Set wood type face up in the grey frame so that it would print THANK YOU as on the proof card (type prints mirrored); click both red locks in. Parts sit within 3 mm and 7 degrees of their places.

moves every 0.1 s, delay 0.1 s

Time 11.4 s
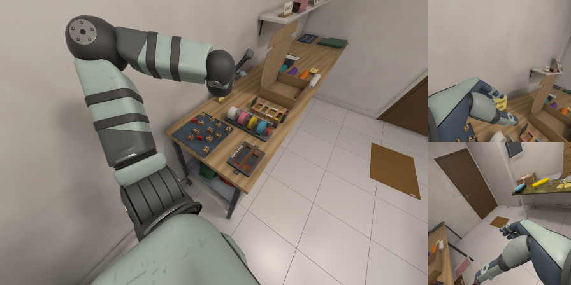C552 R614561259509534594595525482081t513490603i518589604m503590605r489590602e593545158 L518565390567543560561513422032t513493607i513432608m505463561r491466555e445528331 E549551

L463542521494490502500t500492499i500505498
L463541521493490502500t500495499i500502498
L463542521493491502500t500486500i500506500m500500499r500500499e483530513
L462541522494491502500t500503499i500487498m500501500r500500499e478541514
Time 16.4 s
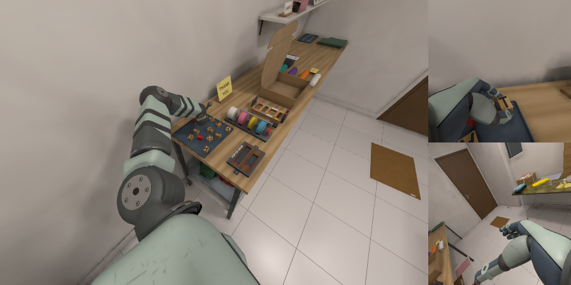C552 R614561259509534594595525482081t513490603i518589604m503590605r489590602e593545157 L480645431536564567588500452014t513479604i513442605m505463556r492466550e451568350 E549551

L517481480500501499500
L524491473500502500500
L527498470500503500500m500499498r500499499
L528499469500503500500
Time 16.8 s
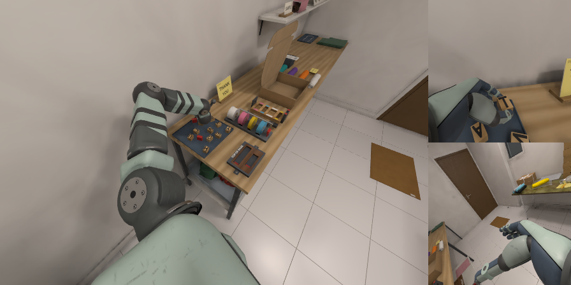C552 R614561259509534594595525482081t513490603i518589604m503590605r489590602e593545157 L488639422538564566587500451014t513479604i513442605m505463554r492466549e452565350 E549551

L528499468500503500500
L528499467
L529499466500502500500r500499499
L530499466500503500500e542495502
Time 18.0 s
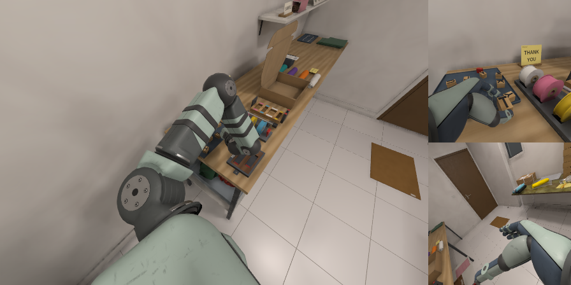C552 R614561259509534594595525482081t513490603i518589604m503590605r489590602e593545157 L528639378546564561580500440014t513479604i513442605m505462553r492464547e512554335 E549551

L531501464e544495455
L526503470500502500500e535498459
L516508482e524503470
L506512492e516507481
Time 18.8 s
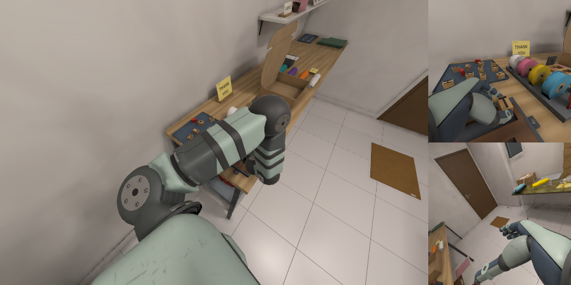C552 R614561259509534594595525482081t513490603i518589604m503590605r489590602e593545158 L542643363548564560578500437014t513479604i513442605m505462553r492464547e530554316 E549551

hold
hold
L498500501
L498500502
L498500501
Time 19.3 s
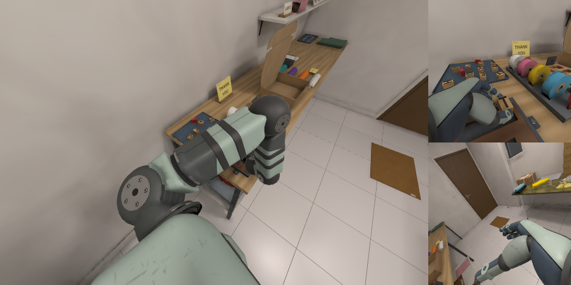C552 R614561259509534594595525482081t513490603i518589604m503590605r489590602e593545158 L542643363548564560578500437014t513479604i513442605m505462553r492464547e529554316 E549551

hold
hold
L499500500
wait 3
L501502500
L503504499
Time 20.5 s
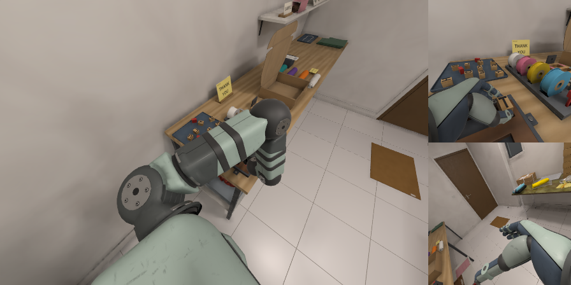C552 R614561259509534594595525482081t513490603i518589604m503590605r489590602e593545158 L544646363547564560579500439014t513479604i513442605m505462553r492464547e531557315 E549551

hold
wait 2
Lt503484496i501515496
hold
hold
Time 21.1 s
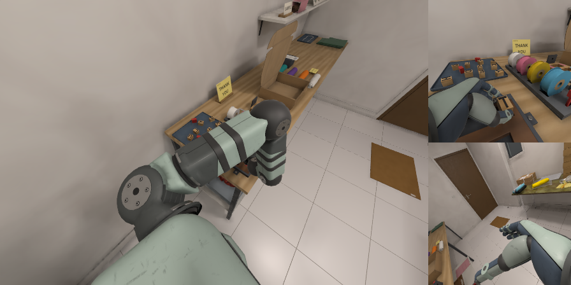C552 R614561259509534594595525482081t513490603i518589604m503590605r489590602e593545158 L544646363547564560579500439014t514479604i513441605m505462553r492464547e531557315 E549551

L499500500
L500502500499501499500
L500504500
L499504500t500485496
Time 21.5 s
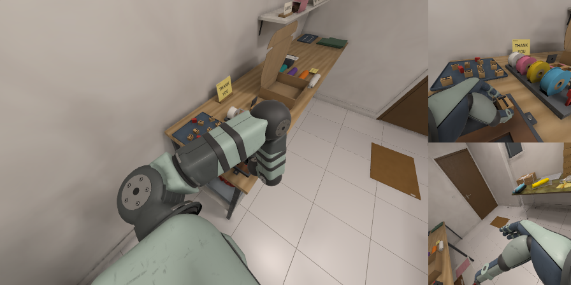C552 R614561259509534594595525482081t513490603i518589604m503590605r489590602e593545158 L544646363548564560578499438014t515478604i512441605m505462553r492464547e531558316 E549551

L499503501
L499502501
L500503501
L500503501
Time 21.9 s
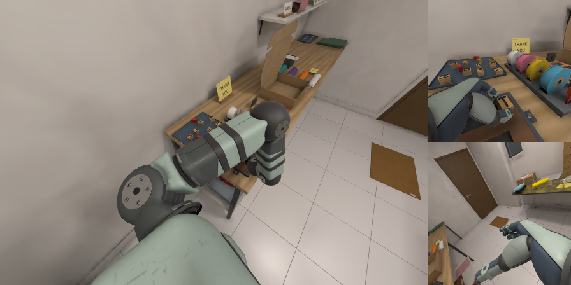C552 R614561259509534594595525482081t513490603i518589604m503590605r489590602e593545158 L544648364548564560578499438014t514478604i512441605m505462553r492464547e531559316 E549551

L500503501
hold
Lt499485496i503516496
L499500500
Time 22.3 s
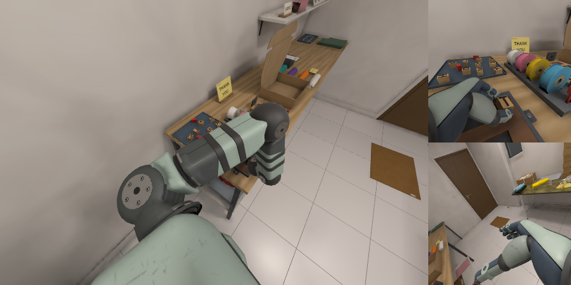C552 R614561259509534594595525482081t513490603i518589604m503590605r489590602e593545158 L545649364548564559578499438014t514478604i512441605m505462553r492464547e531559316 E549551

L499499500
hold
hold
hold
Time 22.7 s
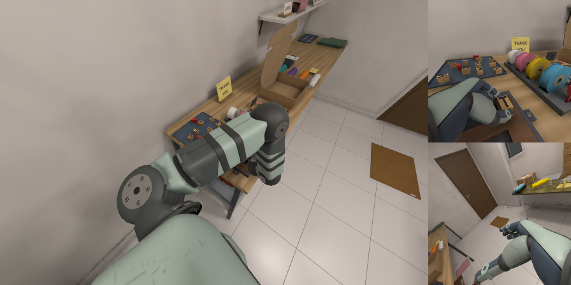C552 R614561259509534594595525482081t513490603i518589604m503590605r489590602e593545158 L545649364548565559578499438014t513478604i513441605m505462553r492464547e531559316 E549551

hold
Lt501491498i501510498
Lt500498500i500502500
Lt500501500i500499500
hold
Lt500501500i500499500
hold
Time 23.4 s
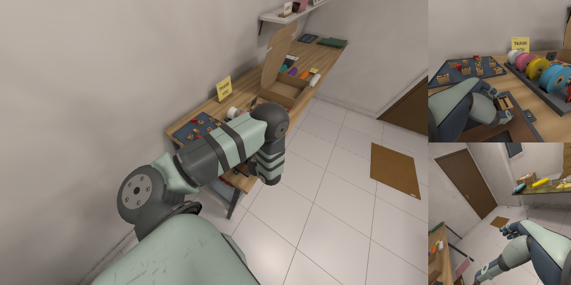C552 R614561259509534594595525482081t513490603i518589604m503590605r489590602e593545158 L545649364548565559578499438017t513480605i513439605m505462553r492464547e531559316 E549551

Lt500503500i500497500
hold
Lt500503500m500500501r500500501
L500499501t500501500i500501500m500501504r500501504
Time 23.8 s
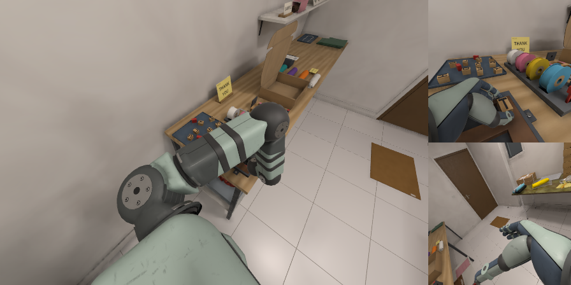C552 R614561259509534594595525482081t513490603i518589604m503590605r489590602e593545158 L545649364548565559578499438020t512483605i513437605m505462553r492464547e531559316 E549551

L499494500t500504500i500498500m500500505
L498486500500501500500m500500505r500501505
L491480501499505500500m500500505r500501504
L482479502498510501500m500501504r500501504
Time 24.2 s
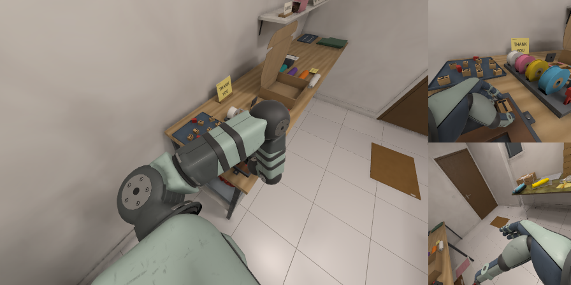C552 R614561259509534594595525482081t513490603i518589604m503590605r489590602e593545158 L544645364549565559577499437024t512486605i513435605m505463558r492465552e529554317 E549551

L472485502498516502500m500501503
L464493502497521503500m500500502
L461499503496523504500
L462501502496523504500
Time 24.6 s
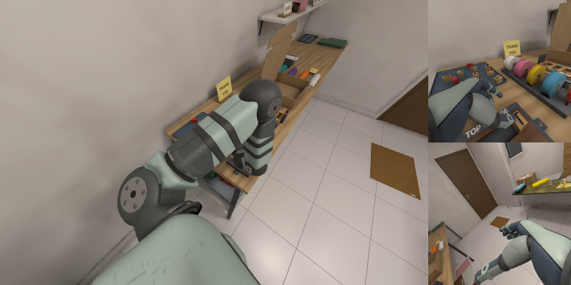C552 R614561259508534594595525482081t513490603i518589604m503590605r489590602e593545158 L533640365559569543559499419025t512487605i513435605m505463562r492466555e519545325 E549551

L466500501497520503500e455482528
L475499501499514502500e458482521
L483500500500510502500e461485517
L487501499499509502500e462488514
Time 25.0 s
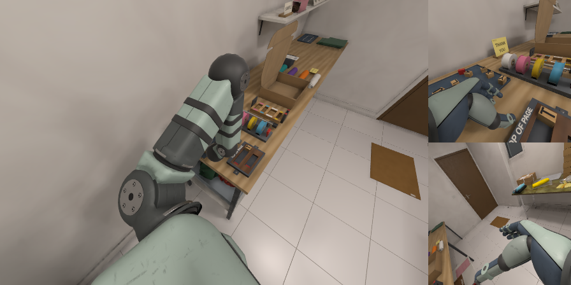C552 R614561259509534594595525482081t513490603i518589604m503590605r489590602e593545157 L521640365564573525538499407025t512487605i513435605m505463562r492466555e502539334 E549551

L487501498499508502500e461492514
L488499499499508501500e461498515
L489498501499509501500e461504515
L487498502500510501500
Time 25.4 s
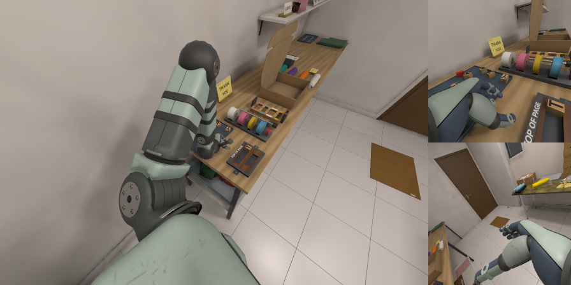C552 R614561259508534594595525482081t513490603i518589604m503590605r489590602e593545157 L515641365564575517527499404025t512487605i513435605m505463562r492466555e485537340 E549551

L481498502500514502500
L475498502500518503500
L472498502500520503500
L466499503501523503500
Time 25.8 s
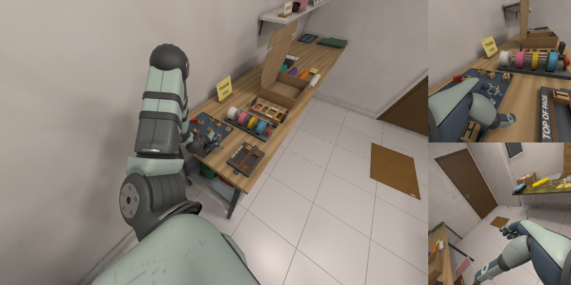C552 R614561259508534594595525482081t513490603i518589604m503590605r489590602e593545157 L506640366563578504507499400025t512487605i513435605m505463562r492466555e467540344 E549551

L459499503501527505500
L459500502501526505500
L465500501501522504500
L475500501501516503500
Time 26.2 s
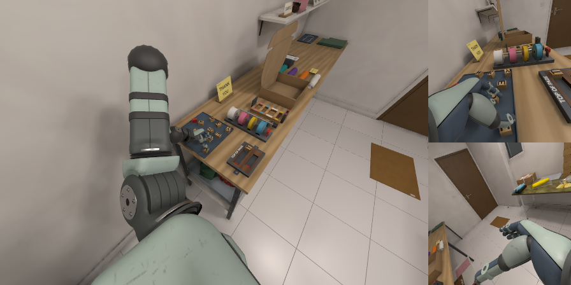C552 R614561259509534594595525482081t513490603i518589604m503590605r489590602e594545157 L489640367555582484471500404025t512487605i513435605m505463562r492466555e458541344 E549551

L483499501501511502500
L491500500501506501500
L497500499
hold
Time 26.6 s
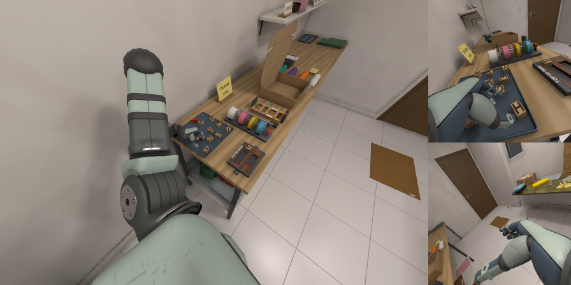C552 R614561259509534594595525482081t513490603i518589604m503590605r489590602e594545157 L483641367550584477458501409025t512487605i513435605m505463562r492466555e456542344 E549551

hold
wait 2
L500499498
hold
L500499498
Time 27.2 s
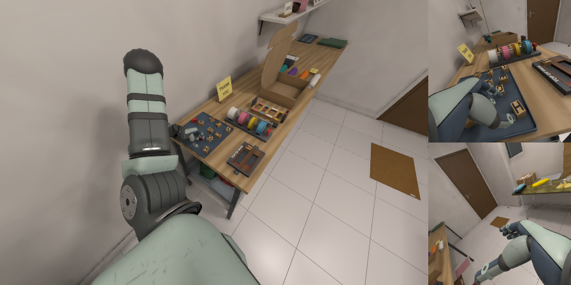C552 R614561259509534594595525482081t513490603i518589604m503590605r489590602e593545157 L483640367550584477458500409025t512487605i513435605m505463562r492466555e457542344 E549551

hold
hold
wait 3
L504503497
L509507496500501501500
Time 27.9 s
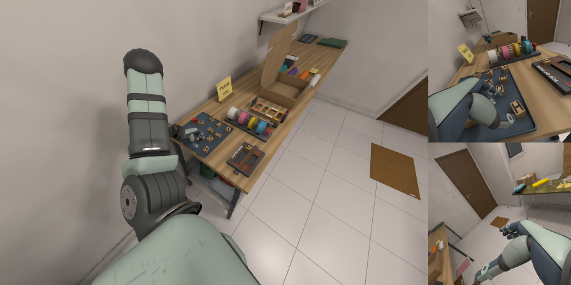C552 R614561259509534594595525482081t513490603i518589604m503590605r489590602e594545157 L484641366550584477458501409025t512487605i513435605m505463562r492466555e457543344 E549551

L512512495
L512516495500501500500t500498500i499502500
L508516495t500494500i499505500
L502513498t500491500i500508500
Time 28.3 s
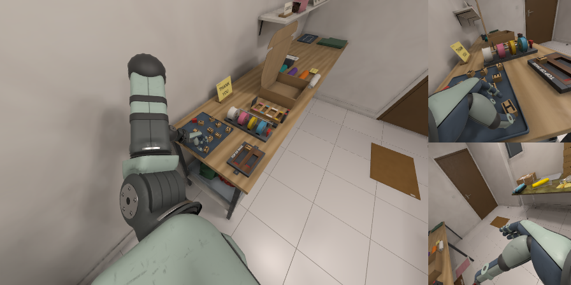C552 R614561259509534594595525482081t513490603i518589604m503590605r489590602e593545157 L488647365549584476457500410023t512485605i512436605m505463562r492466555e456547346 E549551

L500506499t500495500i500505500
Lt500496500i500506500
hold
L500500499t501491498i502510498m500500498r500500499
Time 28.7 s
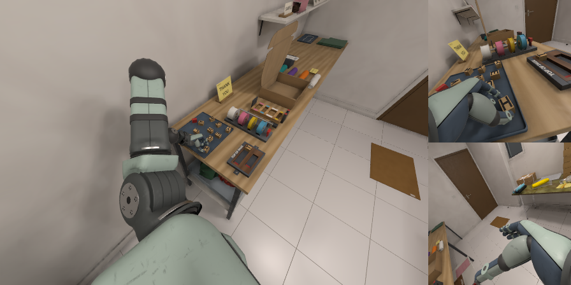C552 R614561259509534594595525482081t513490603i518589604m503590605r489590602e593545157 L489649365549584476457500410016t512481605i512441606m505463562r492466555e456548346 E549551

Lt502484495i503515495m500500497r500500497
Lt502482495i503516495
L499498499t501481495i502517495m500500497
L499492499t501482495m500500497r500500498
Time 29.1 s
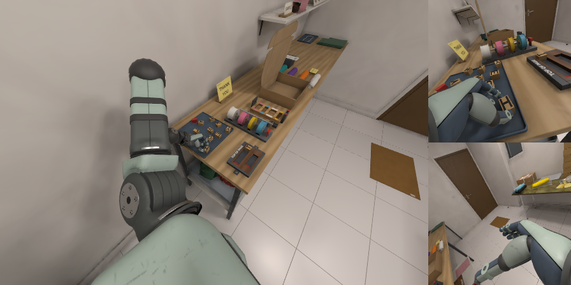C552 R614561259509534594595525482081t513490603i518589604m503590605r489590602e593545157 L489649365549584476457500410014t513479604i514442605m505463559r492466552e456548346 E549551

L501484499r500500498
L506477498500496500500i502518495m500500497r500500498
L512474497500491500500
L523482495500482500500t502483495m500500498r500500498e526479492
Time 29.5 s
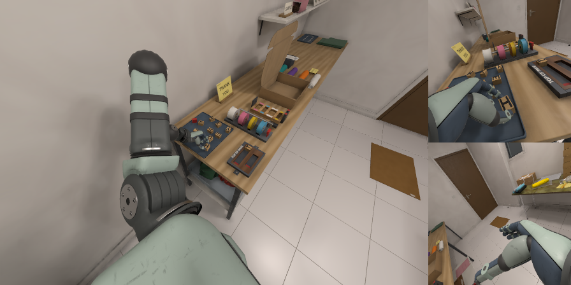C552 R614561259509534594595525482081t513490603i518589604m503590605r489590602e594545157 L491641364551584479462500407014t512479604i513442605m505463556r492466550e461540343 E549551

L532493493500475501500m500500498e533486494
L534499492500474501500
L531500493500476501500m500499498r500499498
L527500493500478501500e559488483
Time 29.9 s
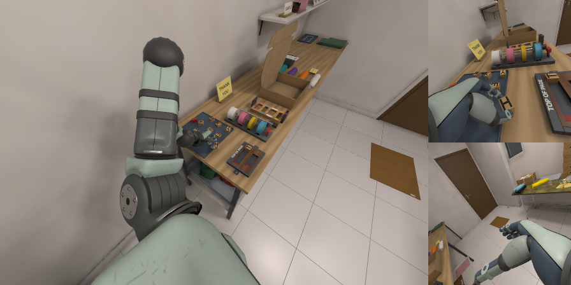C552 R614561259509534594595525482081t513490603i518589604m503590605r489590602e593545158 L505639363554584498497499400014t512479604i513442606m505463554r492466548e477535341 E549551

L521499495500483501500e558488477
L516498496501486500500e558491471
L513499497500487500500t503483495r500499500e562496464
L513499498500488500500e561502459
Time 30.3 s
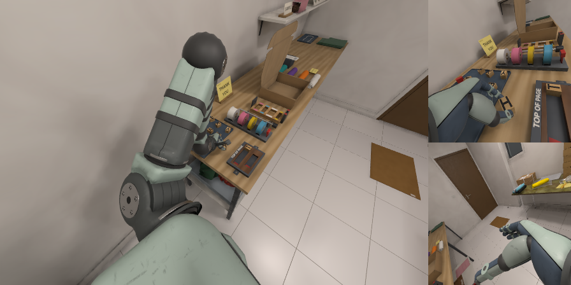C552 R614561259509534594595525482081t513490603i518589604m503590605r489590602e593545157 L513640361553584510519499402014t513479604i513442606m505462553r492465547e501532329 E549551

L514499499500487500500e556507458
L518499498501485500500e549511458
L522498498501482500500e537510462
L524498498501480500500e524506470
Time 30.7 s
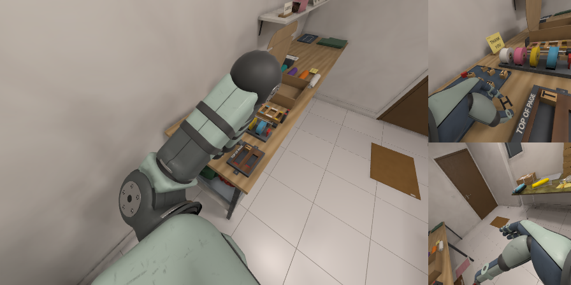C552 R614561259509534594595525482081t513490603i518589604m503590605r489590602e593545158 L522639360550584520539499408014t514479604i513442606m505462553r492464547e521535313 E549551

L528499497501476500500e513504482
L534500496501472500500e508506494
L533502496501473500500e507512502
L527506496501478501500e510517502
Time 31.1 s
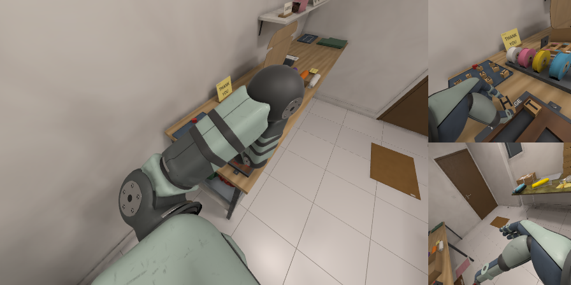C552 R614561259509534594595525482081t513490603i518589604m503590605r489590602e593545158 L535640359540584538569500428014t514479604i513442606m505462553r492464547e525537309 E549551

L516511497500486501500
L507514499500494500500e508518504
L500511500e503513507
L498505500
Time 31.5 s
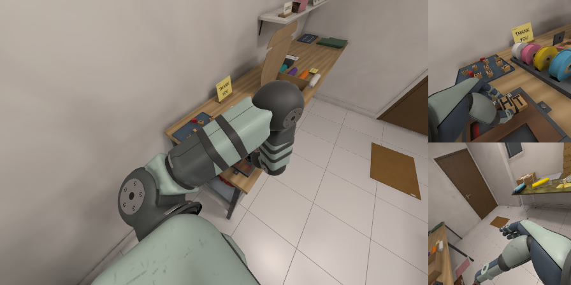C552 R614561259509534594595525482081t513490603i518589604m503590605r489590602e593545158 L540644358534584543578500437014t514479604i513442606m505462553r492464547e528544310 E549551

hold
hold
hold
hold
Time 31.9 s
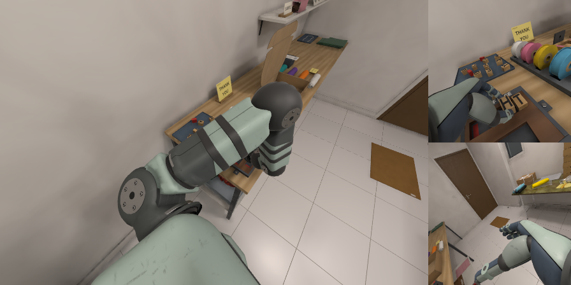C552 R614561259509534594595525482081t513490603i518589604m503590605r489590602e593545158 L540645358534584542578500437014t514479604i513442606m505462553r492464547e528544310 E549551

L498499501
L497500502
hold
Lt500483495i502518494
hold
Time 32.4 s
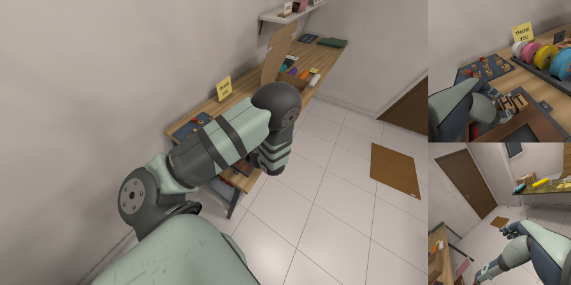C552 R614561259509534594595525482081t513490603i518589604m503590605r489590602e593545158 L540645358534584542578500437014t514479604i513442606m505462553r492464547e528544310 E549551

hold
L499499500500499500500
hold
hold
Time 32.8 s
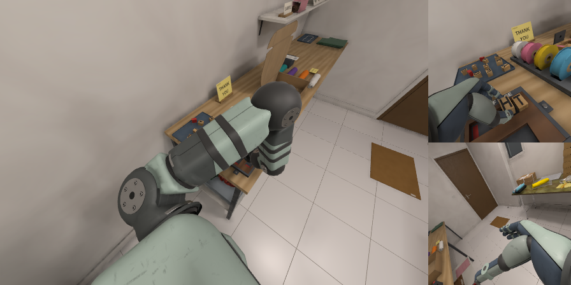C552 R614561259509534594595525482081t513490603i518589604m503590605r489590602e593545158 L540645358534584543578500438014t513479604i513442605m505462553r492464547e528544310 E549551

hold
L499500500
L500502502500499500500
L500504502
L499504501500499500500
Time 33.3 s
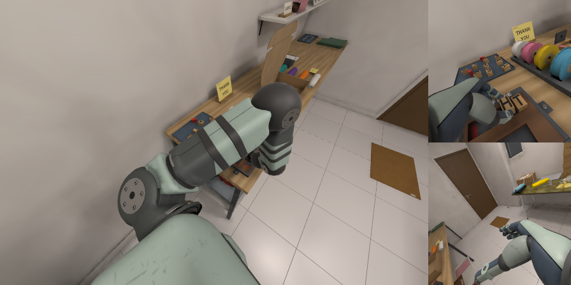C552 R614561259509534594595525482081t513490603i518589604m503590605r489590602e593545158 L540645359533584543579500438014t513479604i513442605m505462553r492464547e529545311 E549551

L499503501
L499503501
L500503502
L500504502
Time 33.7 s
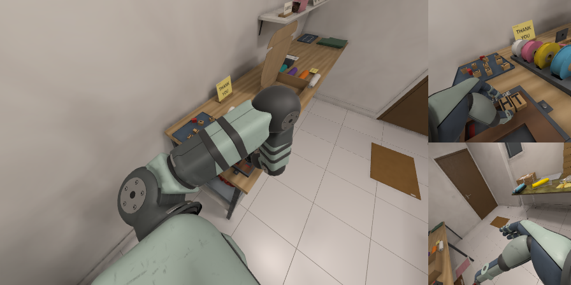C552 R614561259509534594595525482081t513490603i518589604m503590605r489590602e593545158 L540647359533584543579500439014t513479604i513443605m505462553r492464547e529547311 E549551

L500503502
hold
hold
hold
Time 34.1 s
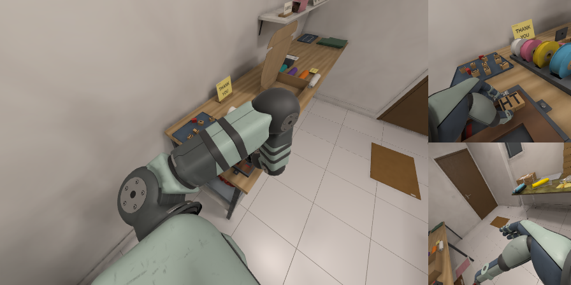C552 R614561259509534594595525482081t513490603i518589604m503590605r489590602e593545158 L541648360533584543579500439014t513479604i513443605m505462553r492464547e529548311 E549551

Lt501491498i501509498
L499499501t500501500i500501500
Li500499500
L499500501
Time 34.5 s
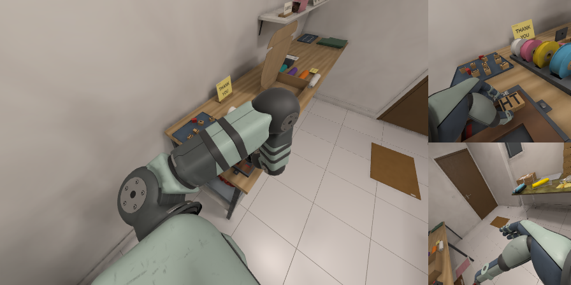C552 R614561259509534594595525482081t513490603i518589604m503590605r489590602e593545158 L541648360533584543579500439017t512482604i513442605m505462553r492464547e529547311 E549551

Lt500500499i500499500
L499500500t500501500i500499500
Lt500504500i500496500
hold
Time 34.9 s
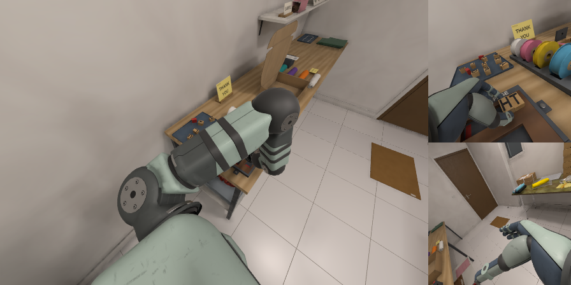C552 R614561259509534594595525482081t513490603i518589604m503590605r489590602e593545158 L541648360533584543579500439019t512483604i513440605m505462553r492464547e529548311 E549551

Lm500501502r500501502
L499496500i500498500m500501506r500501504
L498489500t500502500i500497500m500502506r500502505
L495483502m500501506r500501505
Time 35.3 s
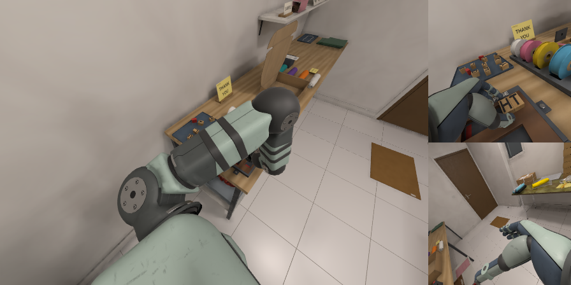C552 R614561259509534594595525482081t513490603i518589604m503590605r489590602e593545158 L541646360533584543579500439023t512486604i513436605m505463558r492466551e529546311 E549551

L489479507500498500500m500500504r500500504
L482482513500497500500m500499503r500500503
L476490518500496499500
L472498520500495499500m500500501
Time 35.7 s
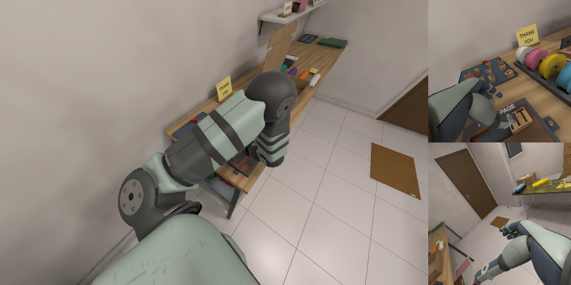C552 R614561259509534594595525482081t513490603i518589604m503590605r489590602e593545158 L534639365532584544581500442025t512487604i513434605m505463562r492466555e523540314 E549551

L470500521500494500500
L469500522500495500500
L468500523500495500500
L467500524500494500500
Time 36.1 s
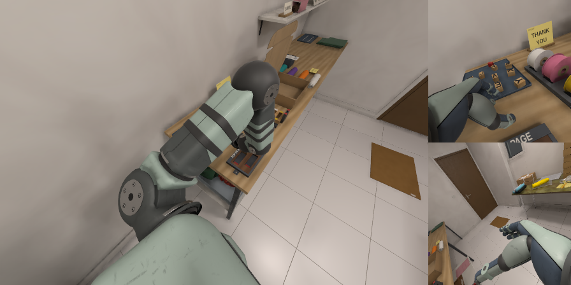C552 R614561259509534594595525482081t513490603i518589604m503590605r489590602e593545158 L522639374528584547586500448025t512487604i513434605m505464562r492466555e517539322 E549551

L466500524500494500500
L465500525500494500500
L464500526500493500500
L463500527500493500500
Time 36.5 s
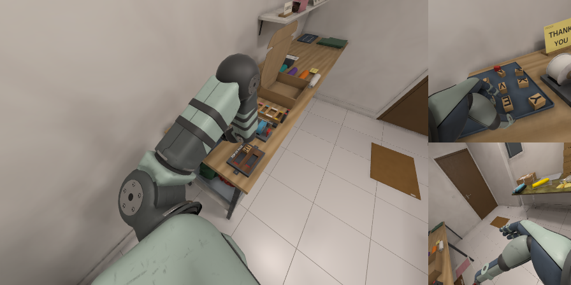C552 R614561259509534594595525482081t513490603i518589604m503590605r489590602e593545157 L507640385524584549590500457025t512487604i513434605m505464562r492466555e509539329 E549551

L461500527500493500500
L461500528500493500500
L460500529500493500500
L461500528500494500500i500501500
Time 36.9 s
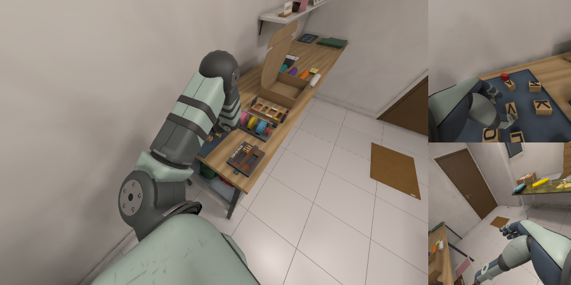C552 R614561259509534594595525482081t513490603i518589604m503590605r489590602e593545157 L491640398518584551594500466025t512487604i513434605m505464562r492466555e500541337 E549551

L465500524500494500500
L472500519500495500500
L480500514500496500500
L488499508
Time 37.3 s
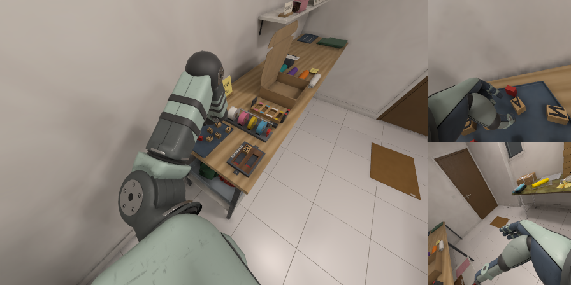C552 R614561259509534594595525482081t513490603i518589604m503590605r489590602e593545157 L479640407515584552596500473025t512487604i513435605m505464562r492466555e493543341 E549551

hold
L499499500
hold
hold
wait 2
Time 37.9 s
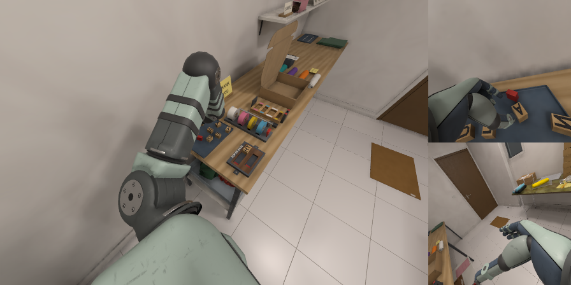C552 R614561259509534594595525482081t513490603i518589604m503590605r489590602e593545157 L477640408514584552596500474025t512487604i513435605m505464562r492466555e492543341 E549551

L500499498
hold
hold
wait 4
L502503504
